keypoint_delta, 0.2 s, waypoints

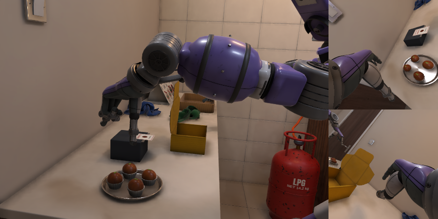R 190 222 1293, -69 67 -27, -63 -74 -24, 25, tips 15 19 124, 15 74 126, 6 43 74, -10 40 66. L -100 194 607, -18 98 -1, 70 12 -70, 72, tips 15 12 123, 15 -106 124, 6 -43 74, -10 -40 66. Base. Camera 399, 1 22 97, 100 -5 0

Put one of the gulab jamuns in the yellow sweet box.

R500500500497496499502503501t500500500i499500500m500500500r500500500 L480541498485491474498504475t500500500i500500500m500500500r500500500 B500500500
